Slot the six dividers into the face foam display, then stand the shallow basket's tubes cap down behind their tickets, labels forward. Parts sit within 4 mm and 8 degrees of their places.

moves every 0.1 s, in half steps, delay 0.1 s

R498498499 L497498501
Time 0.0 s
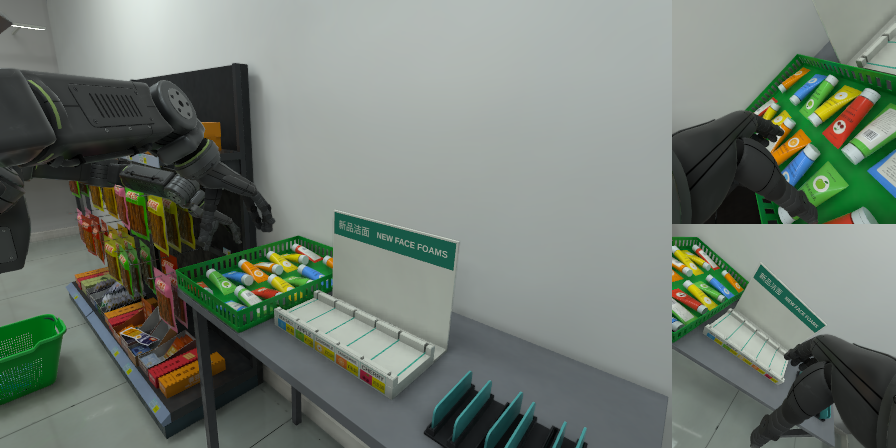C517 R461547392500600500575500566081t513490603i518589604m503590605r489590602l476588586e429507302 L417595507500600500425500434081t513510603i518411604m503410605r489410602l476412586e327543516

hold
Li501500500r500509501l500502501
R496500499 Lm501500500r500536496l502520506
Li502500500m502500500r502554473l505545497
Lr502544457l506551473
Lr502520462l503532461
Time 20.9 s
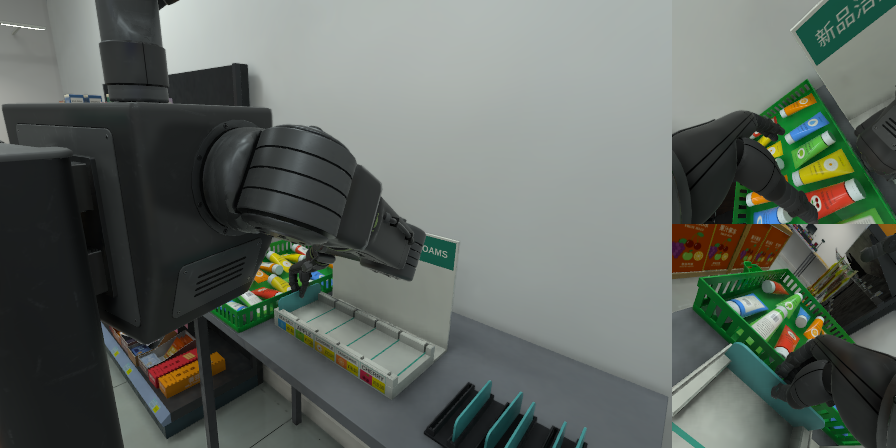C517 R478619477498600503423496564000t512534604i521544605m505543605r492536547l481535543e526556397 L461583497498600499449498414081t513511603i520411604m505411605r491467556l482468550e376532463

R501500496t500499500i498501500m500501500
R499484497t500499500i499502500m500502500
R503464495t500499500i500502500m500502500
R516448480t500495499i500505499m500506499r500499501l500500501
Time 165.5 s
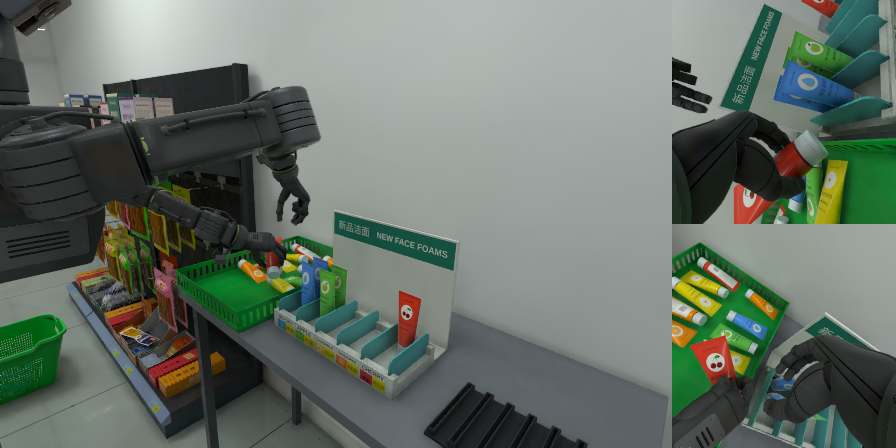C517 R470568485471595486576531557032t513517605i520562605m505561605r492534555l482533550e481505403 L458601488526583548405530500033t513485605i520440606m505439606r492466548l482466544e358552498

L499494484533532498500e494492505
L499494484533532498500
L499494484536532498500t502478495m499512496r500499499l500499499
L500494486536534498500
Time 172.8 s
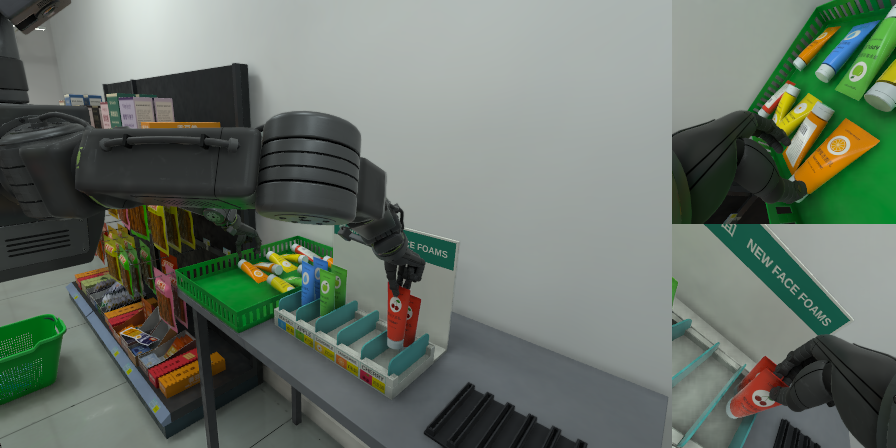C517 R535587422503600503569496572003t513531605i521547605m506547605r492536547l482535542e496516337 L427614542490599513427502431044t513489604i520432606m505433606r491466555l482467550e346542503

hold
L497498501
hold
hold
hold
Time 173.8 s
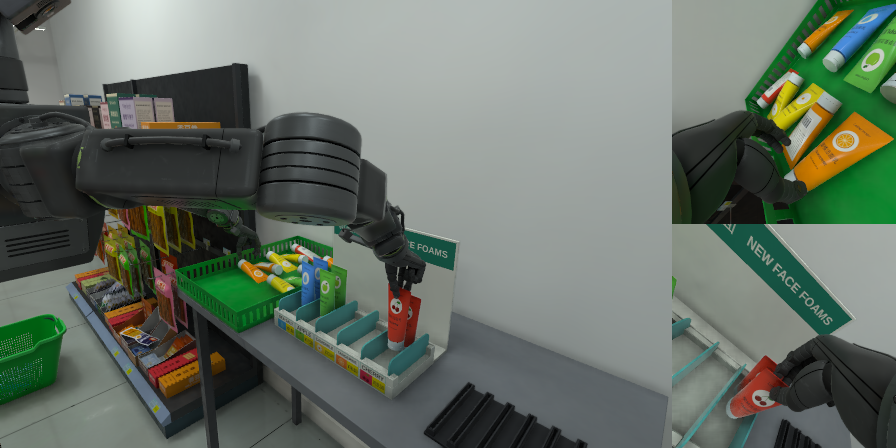C517 R535589422503600503569496572003t513531605i521547605m506547605r492536547l482535542e496516338 L426619545489599509431499427044t513489604i520432606m505433606r491466555l482467550e348544503

R500532500 L498546499
R497530498500502500500 L497540498
R497524498 L497534498
R496518499
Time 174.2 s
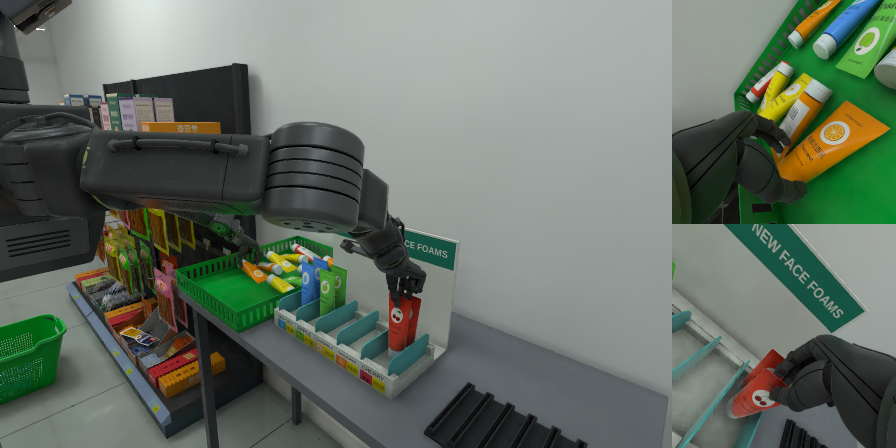C517 R536594423503600503569496572003t513531605i521547605m506547605r492536547l482535542e496518340 L426627545489599509431498428044t513489604i520432606m505433606r491466555l482467550e351548501

R497510501 L498510499
L498502499
hold
hold
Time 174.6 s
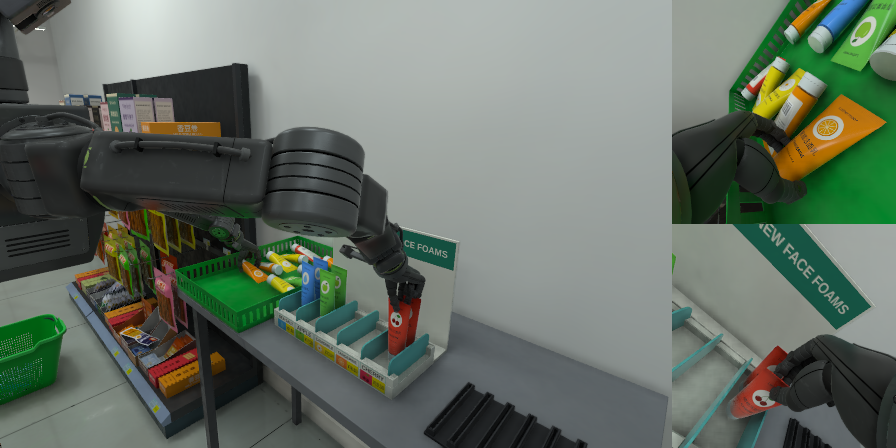C517 R535597423503600503569496572003t513531605i521547605m506547605r492536547l482535542e497519341 L425630545489599509431499427044t513489604i520432606m505433606r491466555l482467550e352550500

Rt502511496i499496498m499495497 Lt500497500i500503500m500504500
R498504496t501504499i499499499m500498499 L498500499t500495500i500506500m500506500
Rt500499500i500501500m500501500 Lt500495500m500506500
R496502495t500498500i500501500m500501500 L498500499t500495500i500506500m500506500
Rt500498500i500502500m500502500 Lt500499500i499502499m500502499
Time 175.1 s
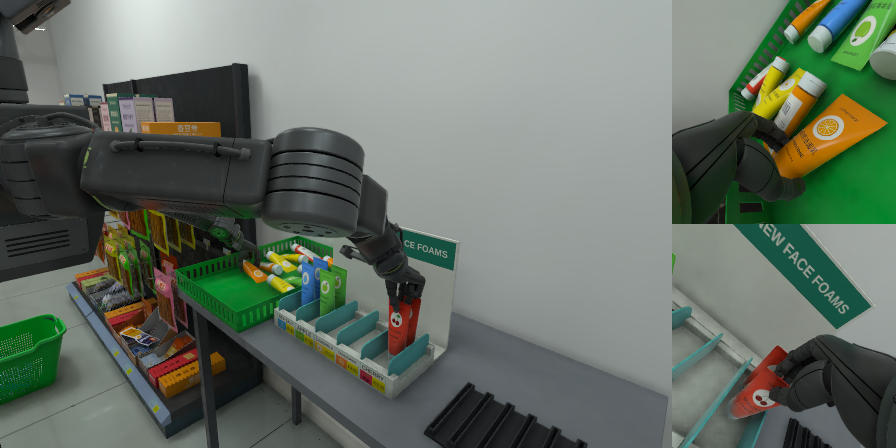C517 R536597423503600503569496572005t513530605i521548605m506548605r492536547l482535542e497519341 L426630545489599509431499427036t513486605i520437606m505437606r491466555l482467550e353550500

R495500497t500498500i500502500m500502500 Lt501491499i499505499m500504498r500500499
Rt500497500i500503500m500503500 Lt501483496i499508498m500507497r500500497l500500498
Lt502477494i499510498m499510497
R497498498m500502500r500500501l500500501 Li499510498l501500498
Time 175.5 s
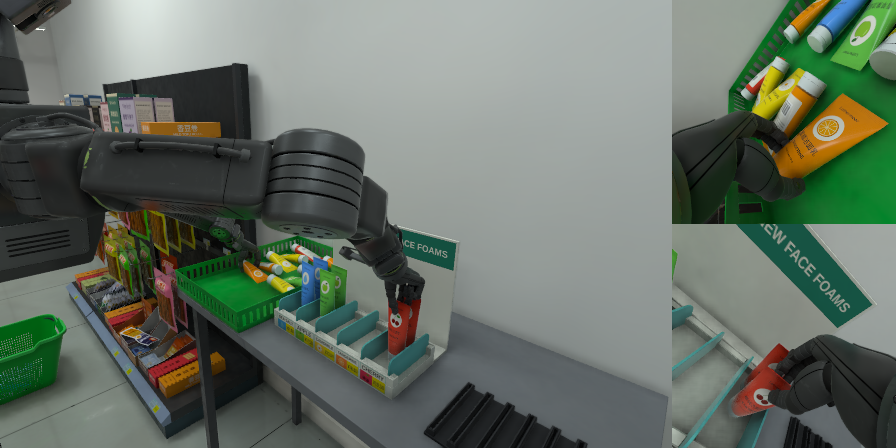C517 R535597422503600503569496572011t513527605i521550605m505550605r492536547l482535542e496520340 L426630545489599509431499427034t512485605i520438605m506439605r491466554l482467549e353550500

Rr500499505l500499504 Li499512498m499511497r500500498l501500498
Rt500501500r500499504l500499503 Lr500500498
Ri499500500 Lr500500498l500500498
R497490498t500495500i499505500m500505500r500500502l501499503 L498490499
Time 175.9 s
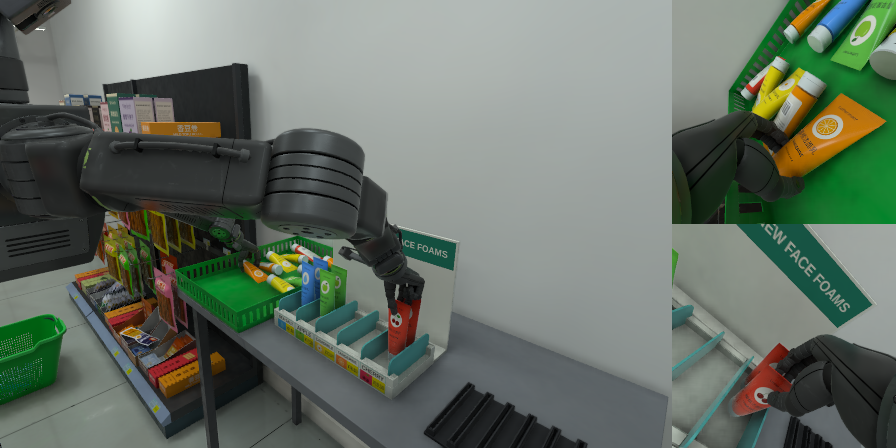C517 R535597422503600503569496572014t513526605i521552605m505552605r492535550l482534545e496520340 L426630545489599509431499427033t513484604i520438606m505439605r491467552l483467547e353550500

R495476497t500491500i499510500m500509500 L498474499r500500498l500500498
R487454498 L498448499e485468514
R474432502501504503500i500505500r500500502l500500501 L497420498
R454430517500512510500l500500502 L497400493499498497500r500499498l500499499
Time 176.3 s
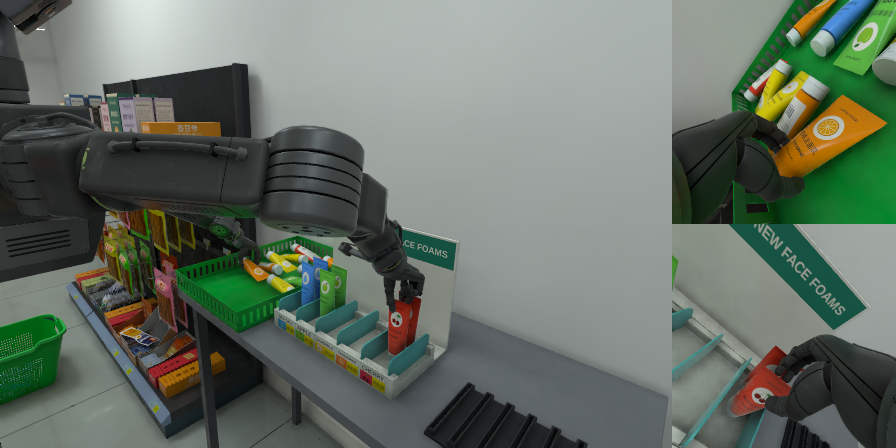C517 R535594422503600503570496572028t513519605i520560605m505560605r492535552l482533548e496519339 L426627545489599509431499428033t513484604i520438606m505440605r492467550l482467545e351548501

R431444540501522520500r500500502 L501390484497498493500
R413464559500530524500 L508402467494494484500
R403476569501536527500 L516430443491490472500
R402480571499536529500r500499501 L521460424488486465500
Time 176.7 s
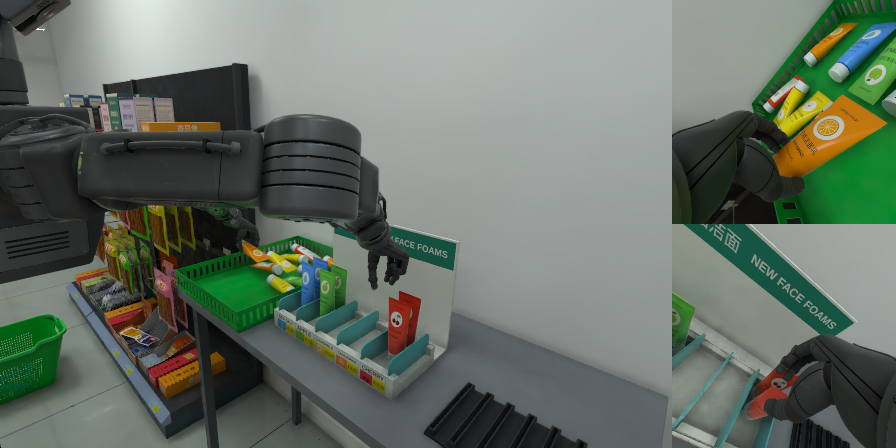C517 R524584427494600504577502564031t513518605i520561605m505561605r492535554l482533550e496516340 L426609543493599508432501426033t513484604i520438606m505440605r492466548l482466544e345540504

R400480570499536529500 L523478414487484459500
R400480570499536529500 L526484411488484458500e472524491
R400480570501536527500 L524488409486484456500e478526490
R400480570499536529500e498480591 L527490409486486456500
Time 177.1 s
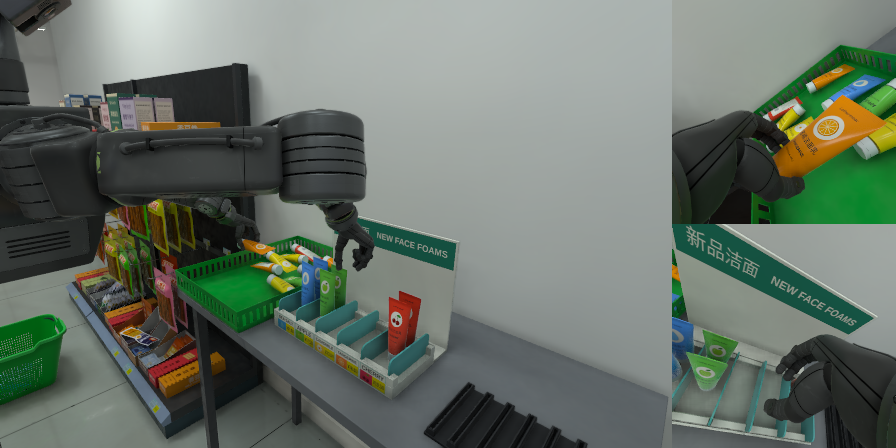C517 R507581440478597506588516545031t513517605i520561605m505561605r492534555l482533550e498514352 L431604529515599502441510420033t513484604i520438606m505440605r492466548l482466544e338542503

R400482570499536529500e493480590 L527492409486486456500t501479495m500510497r500499499l500499499
R400480570499536529500e489484590 L527492409486484456500
R402480568501536527500e484490589 L527490409486484456500
R402480568501536527500e481496587 L525490408486484456500
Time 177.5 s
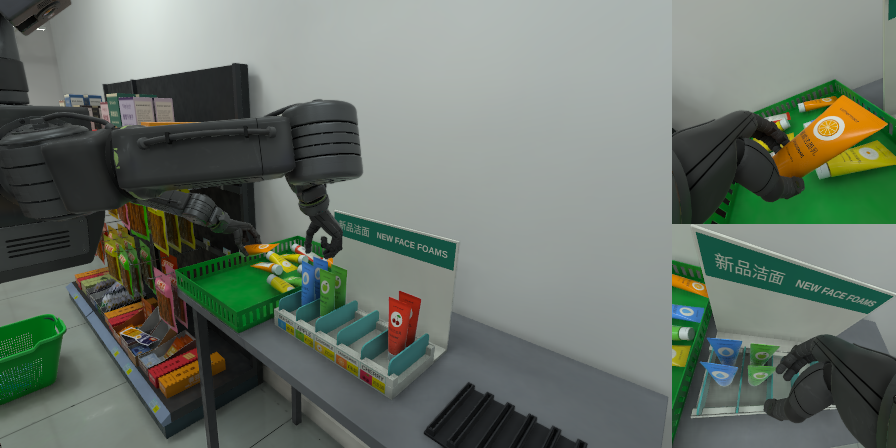C517 R489577453464593512591532525031t513517605i520561605m505561605r492534555l482533550e497511368 L437602514539592497452518414033t512484604i520439606m505439605r492465547l482465543e335548500

R403482566501536527500e476492588 L525490408488484458500
R411484558502532526500e476490573 L527492409488484458500
R429486546501526520500e478492560 L528492407488484458500
R455490530501518513500 L528492407486484456500
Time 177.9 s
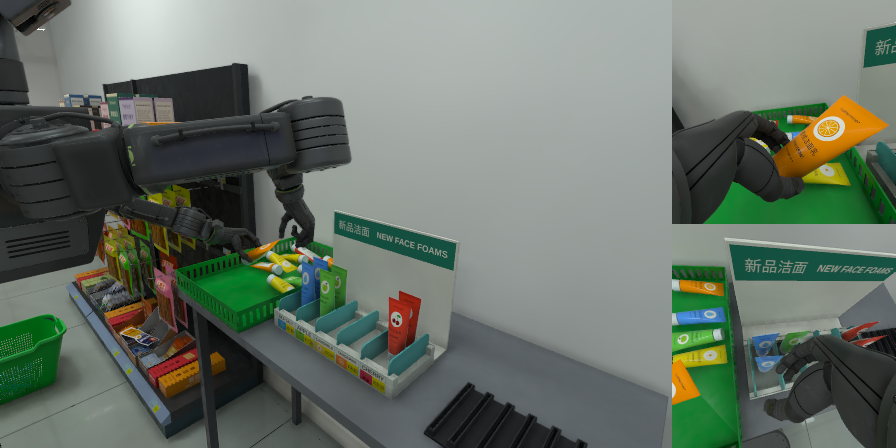C517 R472574465454586521588546506031t513517605i520561605m505561605r492534555l482533550e493509382 L443600498562579496466522409033t512484604i520439606m505439605r492465547l482465543e335558495

R476494513 L528492407486484456500
L528494415489486460500
R498498499502500501500 L521496427491488467500
L517496448494492477500
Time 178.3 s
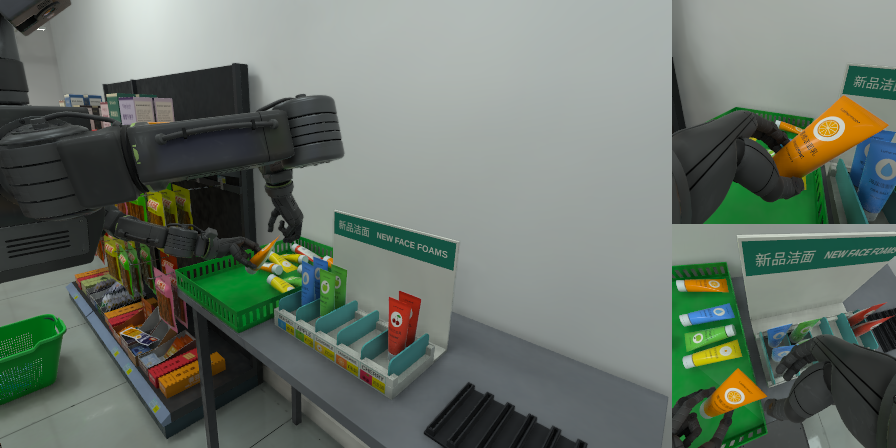C517 R466573469451583525586551499031t513517605i520561605m505561605r492534555l482533550e491509387 L448598483580561497480522404033t512484604i520439606m505439605r492465547l482465543e338571486

hold
L502498490499498494500
L498498496
hold
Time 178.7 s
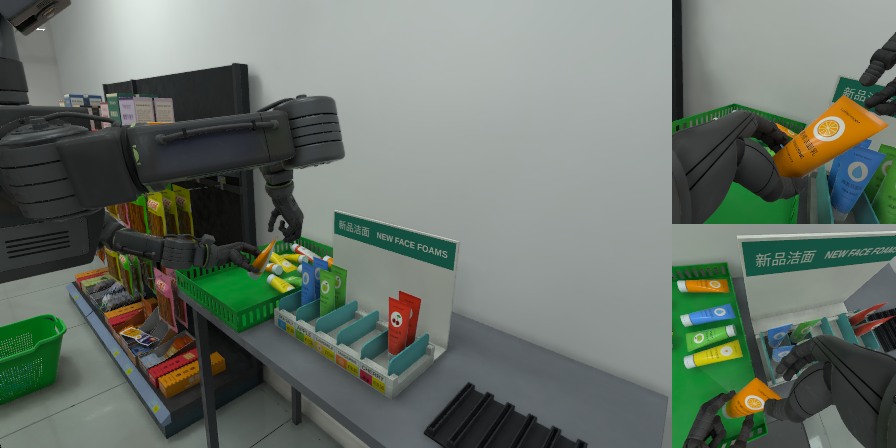C517 R466573469450583525586552499031t513517605i520561605m505561605r492534555l482533550e491509387 L451598477585552499486521403033t512484604i520439606m505439605r492465547l482465543e340577481

hold
R491512496502502501500t500504500i500497500m500497500
R482526497506502502500t500506500i500495500m500494500
R477536501t500506500
